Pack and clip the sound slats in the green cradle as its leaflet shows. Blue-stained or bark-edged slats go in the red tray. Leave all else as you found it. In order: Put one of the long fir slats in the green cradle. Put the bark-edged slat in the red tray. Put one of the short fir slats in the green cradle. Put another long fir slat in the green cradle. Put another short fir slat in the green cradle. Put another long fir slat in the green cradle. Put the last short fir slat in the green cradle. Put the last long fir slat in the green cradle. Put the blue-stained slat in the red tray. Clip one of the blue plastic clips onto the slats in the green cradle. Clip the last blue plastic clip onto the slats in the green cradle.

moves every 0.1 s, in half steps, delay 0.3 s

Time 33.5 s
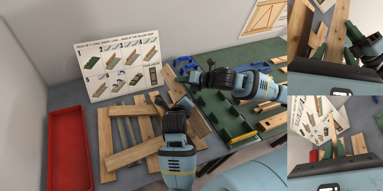C551 R541637389435555553574561527014e652621350 L545640365533545583558421520057e533649249

hold
hold
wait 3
R504502500 L497498499
R524512505501500493500 L483488490497500503500
R544522512505500485500 L467480483495500509500
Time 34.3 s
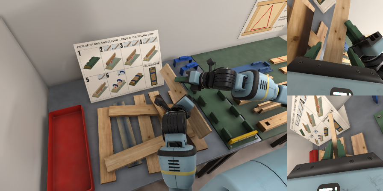C551 R541637389435555553574561527014e652621350 L545640365533545583558421520084e533649249

R554520514508500477500 L470490480490498517500
R553512512509500470500 L481506480487498525500
R553506512511502465500 L490516480485498530500
R552504511511502465500 L492520482485498532500
R552504511511502465500 L493522483485498530500
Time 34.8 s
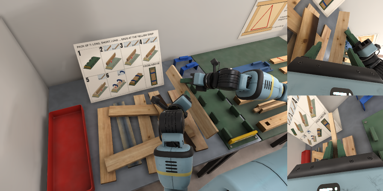C551 R552641392445562556583547530014e658619352 L539639361526554580567430525084e528648249

R553504512511500465500 L495522483483498531500
R556506514511500463500 L494520481483498531500
R560508514511502465500 L492520482485498530500
R565514516509502475500 L492520482485498530500
R562520519503500486500 L494520481485498530497
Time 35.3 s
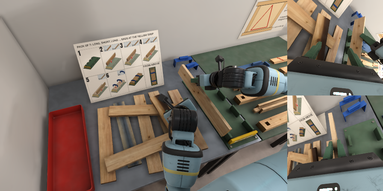C551 R566643395467570564593513534014e661613357 L537644356506570571583457536084e526648251

R540514513 L494518481485498530500
R515504505 L492518482485498530500
L490516482486498528500
L493514483486498523500
L496508491491500515500
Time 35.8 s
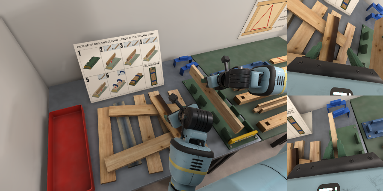C551 R579646398476571566594500534014e668611357 L535649351483578561590487541081e525647254

hold
hold
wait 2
R501520497497500499500 L494518511500498500500
R500542496 L487536521
R500556496497498499500 L487544521500498500500
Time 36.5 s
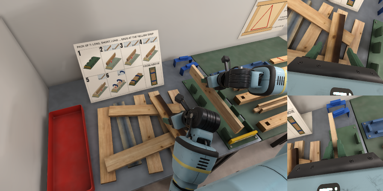C551 R579646398476571566594500533014e668611357 L534651349474579556591500542081e525647255

R498552496 L491540515502498499495
R497538493500500500500 L496538506
R495518489 L498532501500500500460
R498508486 L499518498500500500460
R502504488 L501506497500500500460
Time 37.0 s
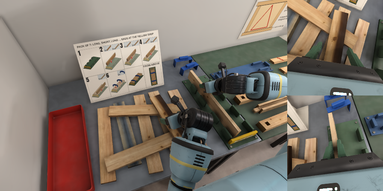C551 R579657398476572565594500534014e668616354 L532660353473579555590500544076e525647253

L502504499500500500490
R502502495497500499514 L502504499500500500490
R502500495500500500510 L502504499500500500490
hold
R500500500500500500500
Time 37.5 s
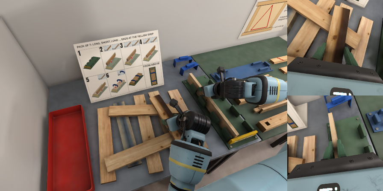C551 R578659396476572566594500534017e668617354 L532663353473579555590500544057e525647253

hold
hold
L502500499
L502482499
R498496501 L502460499
R500480500 L501446502e494496526
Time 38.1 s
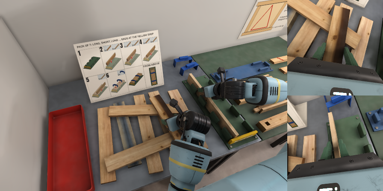C551 R578659395477572566594500533024e668617353 L532663353473579555590500544057e525647253

R500464500500500500507 L500450500
R499448492499500503500 L498468501
R495438483496500506509
R493436477497500508500 L500498500
R492444475497500508500
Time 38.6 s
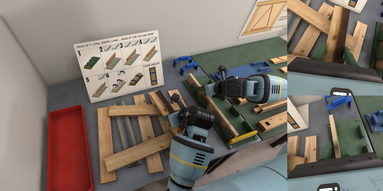C551 R578654395476572566594500534031e668615355 L532653353473579556590500544057e524647258

R496468484498502505500
R498490494
hold
hold
R483490501496500510500 L468498492
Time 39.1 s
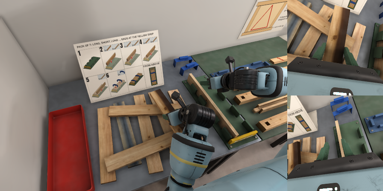C551 R577641390472572564594507533040e668612357 L532652353473579555590500544057e524647258

R463480500492500523500 L433498480500502500500
R451474501491500530500 L407500474500504500500
R444472502490500532500 L397500472
R444470502490500532500 L394498471500502500500
R446470501490500532500 L396498470500502500500
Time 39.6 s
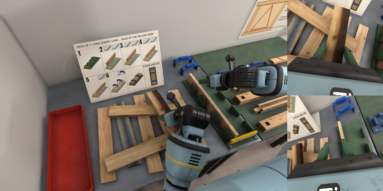C551 R572638390465571561593518532040e666613356 L523652351473579556590500543057e517646252

R446470501490500532500 L395498472501504502500
R446470501490500532500 L394498471
R451470501492500532500 L394498471500502500500
R457474501492500527500 L394498471500502500500
R475486502495500515500 L394498471500502500500
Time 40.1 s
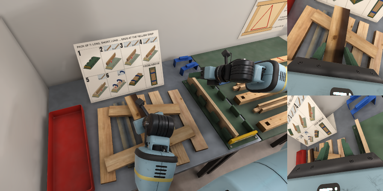C551 R557630391445562555583548529040e660616355 L494652343475579556592500540057e501639239

R492496501 L394498471500502500500
L395498472500504500500
L395496472
L394498471501502502500
L394498471501502502500
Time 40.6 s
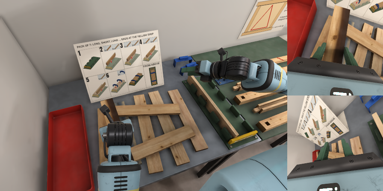C551 R549626391436556552574561526040e658617354 L466653335477579557593500538057e488629229

L394498471500502500500
L394498471500502500500
L404498473501502502500
L419496478501502502500
L453498487
